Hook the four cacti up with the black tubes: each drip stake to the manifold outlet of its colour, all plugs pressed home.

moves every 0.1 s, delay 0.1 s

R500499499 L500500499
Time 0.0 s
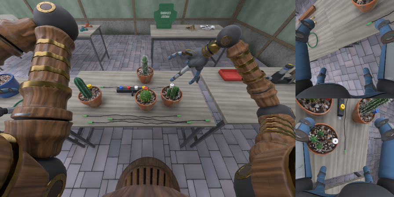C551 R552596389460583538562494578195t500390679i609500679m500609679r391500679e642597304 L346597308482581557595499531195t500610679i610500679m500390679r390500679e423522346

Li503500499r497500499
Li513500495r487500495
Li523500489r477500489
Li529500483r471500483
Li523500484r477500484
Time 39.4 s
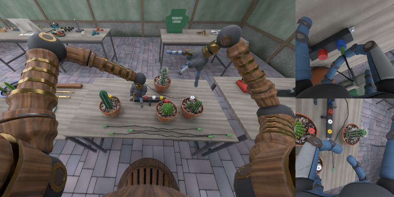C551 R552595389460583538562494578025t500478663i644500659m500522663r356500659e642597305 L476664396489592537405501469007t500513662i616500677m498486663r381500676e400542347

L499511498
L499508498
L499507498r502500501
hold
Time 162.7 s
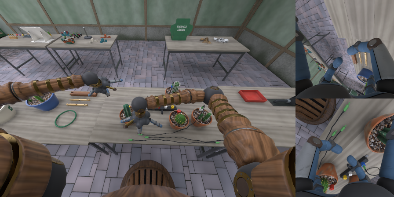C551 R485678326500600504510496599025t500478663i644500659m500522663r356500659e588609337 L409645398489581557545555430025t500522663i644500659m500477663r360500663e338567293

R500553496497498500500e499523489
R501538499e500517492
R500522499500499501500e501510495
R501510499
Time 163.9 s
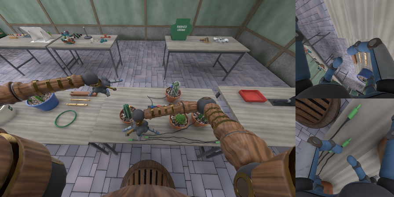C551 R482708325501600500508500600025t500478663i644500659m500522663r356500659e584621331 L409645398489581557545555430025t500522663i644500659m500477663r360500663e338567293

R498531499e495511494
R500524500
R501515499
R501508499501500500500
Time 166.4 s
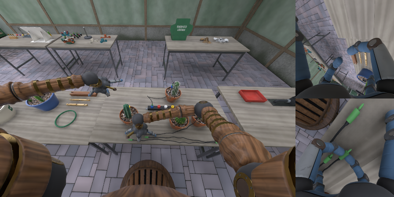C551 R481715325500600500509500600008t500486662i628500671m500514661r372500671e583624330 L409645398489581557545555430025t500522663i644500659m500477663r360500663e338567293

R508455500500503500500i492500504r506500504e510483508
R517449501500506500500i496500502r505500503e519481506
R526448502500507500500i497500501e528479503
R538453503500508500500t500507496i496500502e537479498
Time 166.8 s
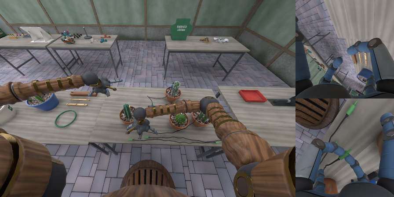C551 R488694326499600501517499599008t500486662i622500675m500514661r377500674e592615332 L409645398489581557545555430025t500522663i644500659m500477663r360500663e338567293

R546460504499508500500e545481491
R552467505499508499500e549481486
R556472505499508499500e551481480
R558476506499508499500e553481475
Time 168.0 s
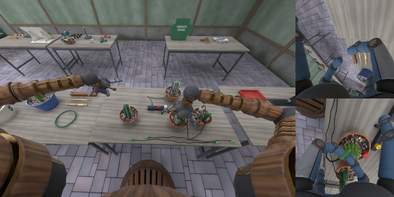C551 R559661337499600501557500582008t500486662i618500677m500514661r377500675e653590290 L409645398489581557545555430025t500522663i644500659m500477663r360500663e337567293

R537478520501522499500e512489482 L500499499
R519478523502525499500e502492500
R501480525502527500500e494499514
R483483527502528501500e483503530
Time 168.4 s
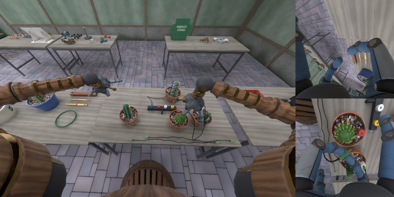C551 R568652348499600503583499556008t500486662i618500677m500514661r377500675e655588288 L409645398489581557545555430025t500522663i644500659m500477663r360500663e337567293

R471488528502528501500e477504539
R464497526501526501500e472507542
R464508524500522500500
R470524524499516500500
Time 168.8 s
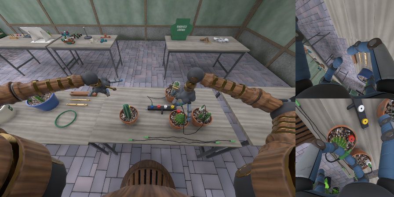C551 R555651360500600504598500520008t500486662i618500677m500514661r377500675e645591304 L409645398489581557545555430025t500522663i644500659m500477663r360500663e337567293

R477537526498510500500
R484542530e474520520
R489542534499500501500e476514518
R494536538e476511518
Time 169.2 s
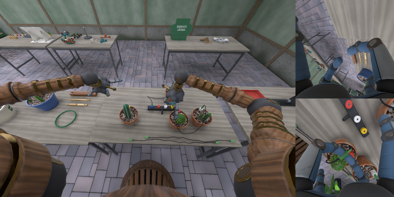C551 R546668373500600500599500511008t500486662i618500677m500514661r377500675e633599314 L409645398489581557545555430025t500522663i644500659m500477663r360500663e337567293

R496530539500500500500e476510518
R496526540e476507518
R496522538e476505517
R498515527
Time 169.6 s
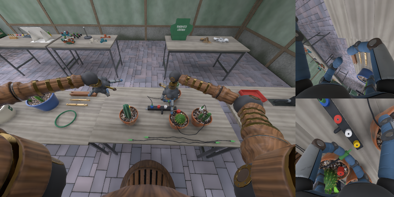C551 R544680390500600498599500510008t500486662i618500677m500514661r377500675e622602322 L409645398489581557545555430025t500522663i644500659m500477663r360500663e337567292

R500508515
R502503505
hold
hold
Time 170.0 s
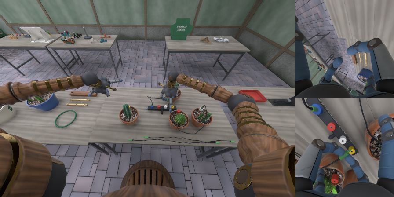C551 R544682395500600499599500510008t500486662i618500677m500514661r377500675e620602323 L409645398489581557545555430025t500522663i644500659m500477663r360500663e337567292

hold
hold
hold
R499506505501499500500
R498515510
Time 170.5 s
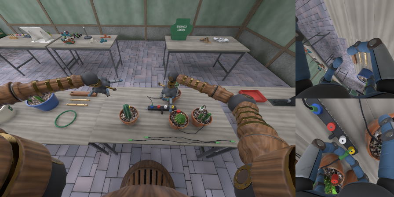C551 R544683395500600500599500511008t500486662i618500677m500514661r377500675e619603323 L409645398489581557545555430025t500522663i644500659m500477663r360500663e337567292

R498528509e485511505
R499538506e485515503
R499537503e487516501
R501530500
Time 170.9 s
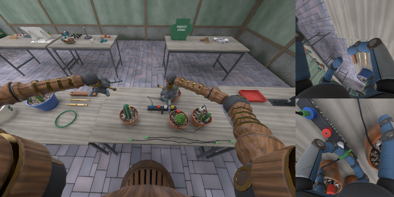C551 R543696399500600500599500511008t500486662i618500677m500514661r377500675e614609324 L409645398489581557545555430025t500522663i644500659m500477663r360500663e337567292

R502520499
R501513499
R501509500
R500508500500499500500
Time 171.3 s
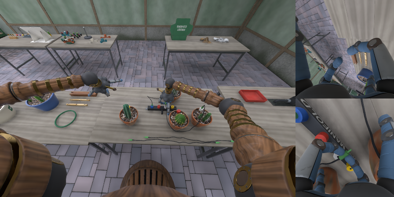C551 R543705399500600500599500511008t500486662i618500677m500514661r377500675e612612323 L409645398489581557545555430025t500522663i644500659m500477663r360500663e337567292

R500508499
R500508498
R501506497
R501504496
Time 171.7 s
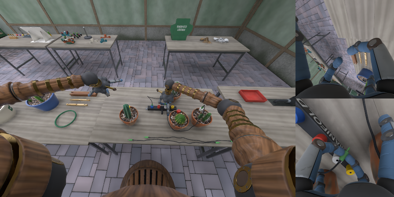C551 R543708399500600500599500512008t500486662i618500677m501514661r377500675e611614323 L409645398489581557545555430025t500522663i644500659m500477663r360500663e337567292

hold
hold
hold
hold
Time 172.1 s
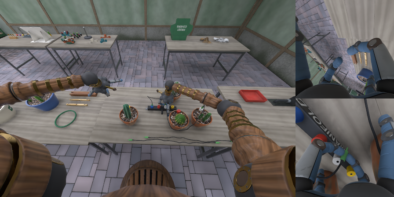C551 R543709399500600500599500512008t500486662i618500677m501514661r377500675e611614323 L409645398489581557545555430025t500522663i644500659m500477663r360500663e337567292

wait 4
Rt500511491i501500499m499483487r499500499
Rt500517486m499475479
Ri499500500m498475478r500500499
Rr503500501
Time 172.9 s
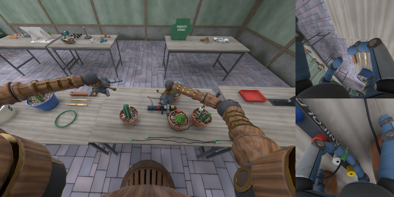C551 R543709399500600500599500512007t500486662i618500676m502514661r377500674e611614323 L409645398489581557545555430025t500522663i644500659m500477663r360500663e337567292

R501497499t500517485r504500502
R501493500i499500501r506500503e499495503
R501485500e501491504
R501476501e502489505
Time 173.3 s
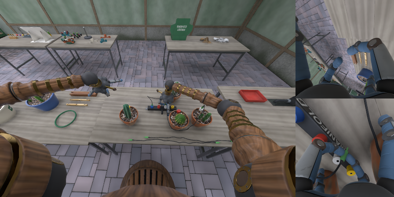C551 R543707399500600500599500512007t500487662i617500677m501514661r382500676e612612323 L409645398489581557545555430025t500522663i644500659m500477663r360500663e337567292

R500470501e503487505
R500466500e504485505
R501463500e505484505
R502462499e504483506
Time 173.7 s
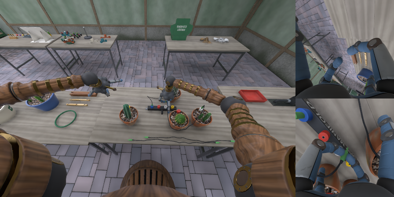C551 R542694400500600501599500512007t500487662i616500677m501514661r384500677e615606325 L409645398489581557545555430025t500522663i644500659m500477663r360500663e337567292

R502458499499498500500e504480506
R501451498499497500500e504475508
R502448497500494498500e503472509
R504448497500490497500e502471509
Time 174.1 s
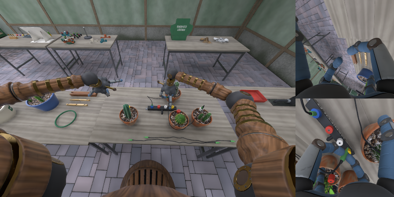C551 R543674399501600501599499516007t500487662i616500677m501514661r384500677e618595327 L409645398489581557545555430025t500522663i644500659m500477663r360500663e337567292

R506457495499485496500e500472509
R507472494498479494500e498477508
R506487491497475493500e495483508
R503497487496472492500e493486508
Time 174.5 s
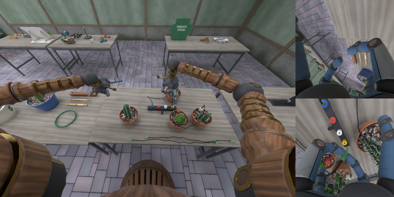C551 R545659397508600501591492541007t500487662i616500677m501514661r384500677e620585329 L409645398489581557545555430025t500522663i644500659m500477663r360500663e337567293

R500503486494471492500e489488510
R497507487491472491500e482491513
R497512491489475491500e475495516
R498518496487477492500e470499517
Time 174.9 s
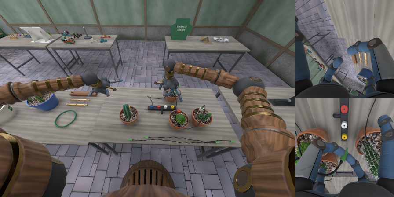C551 R545661392521598496564489576007t500487662i616500677m501514661r384500677e613581334 L409645398489581557545555430025t500522663i644500659m500477663r360500663e337567293

R499529499488481494500e471507514
R500541500491487496500e473518510
R501550500494492497500e476525506
R501553499497496498500e480528502
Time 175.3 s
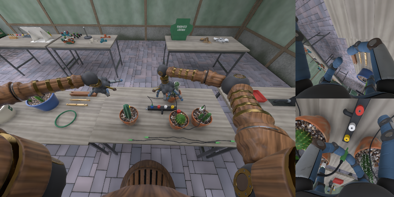C551 R545676392531594487542499591007t500487662i616500677m501514661r384500677e603587338 L409645398489581557545555430025t500522663i644500659m500477663r360500663e337567292

R501548499499498499500e483526500
R501541498e488522498
R501529499
R500518499
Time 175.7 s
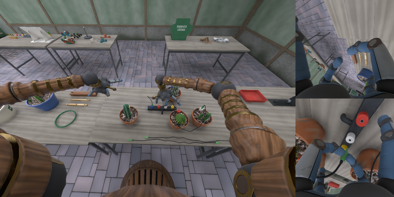C551 R545696391533593485540501592007t500487662i616500677m501514661r384500677e597596338 L409645398489581557545555430025t500522663i644500659m500477663r360500663e337567292

R500508499
hold
hold
hold
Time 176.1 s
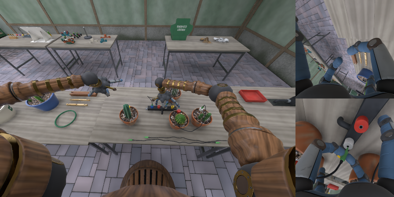C551 R545699392533593486539500592007t500487662i616500677m501514661r384500677e597598338 L409645398489581557545555430025t500522663i644500659m500477663r360500663e337567292

R502500499
R502501498500500499500
R501501498
R500502499
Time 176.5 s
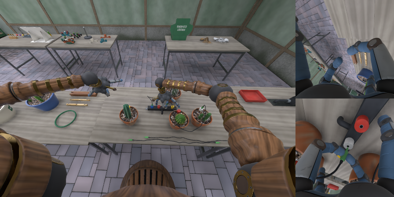C551 R545700391534593486539500592007t500487662i616500677m501514661r384500677e596598338 L409645398489581557545555430025t500522663i644500659m500477663r360500663e337567292

R501503499
R500503499
R500502499
R499502500
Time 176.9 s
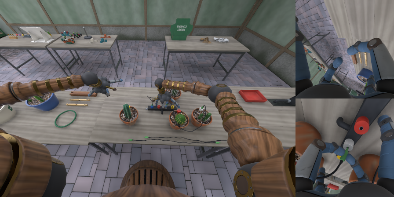C551 R545701391534593486539500592007t500487662i616500677m501514661r384500677e596599338 L409645398489581557545555430025t500522663i644500659m500477663r360500663e337567292

hold
hold
hold
R499502500t500521481m500469470
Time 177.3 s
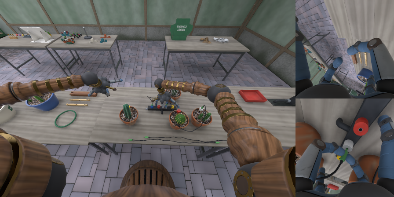C551 R545702392534593486539500592007t500487662i616500677m500514661r384500677e595599338 L409645398489581557545555430025t500522663i644500659m500477663r360500663e337567293

R499504500t500522479m500468468
R499506500m501467467
R500509500
R501512500
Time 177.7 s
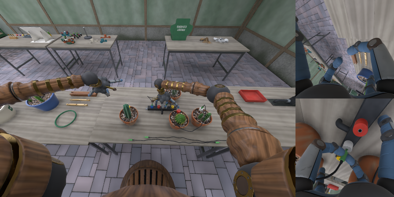C551 R544703392534593485540500592007t500487661i616500677m498514661r384500677e594600338 L409645398489581557545555430025t500522663i644500659m500477663r360500663e337567293

R502513499
R503513499
R503511499
hold
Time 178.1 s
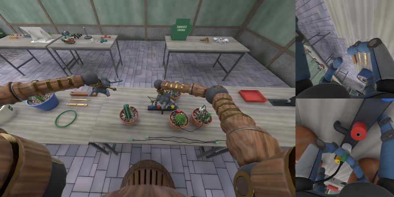C551 R544705393534593486539500592007t500487661i616500677m499514661r384500677e594602338 L409645398489581557545555430025t500522663i644500659m500477663r360500663e338567294

hold
R503507499e497500501
R503503498m501467469r501500500
R502500498
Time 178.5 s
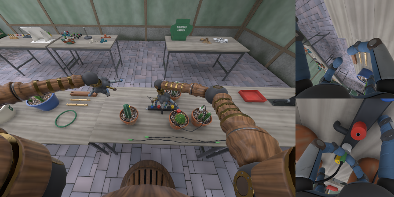C551 R544705393534593486539500592007t500486661i616500677m499514661r384500677e594600339 L409645398489581557545555430025t500522663i644500659m500477663r360500663e338567294

R502499499
hold
R502499498
hold
